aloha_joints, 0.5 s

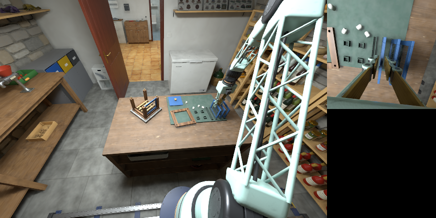R joints 27 50 98 0 32 -27, 757 -367 980, 0 0 -100, 1 -100 0, 21. Torso joints 278. Base. Head -5 47. Camera 60 204 1707, 68 -6 -73, -8 -100 0
[0.466, 0.868, 1.708, -0.004, 0.566, -0.475, 0.12, 0.278, 0.000, 0.000, 0.000, -0.080, 0.816]

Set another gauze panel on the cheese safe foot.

[0.466, 0.869, 1.707, -0.004, 0.568, -0.475, 0.00, 0.278, 0.000, 0.000, 0.000, -0.082, 0.816]
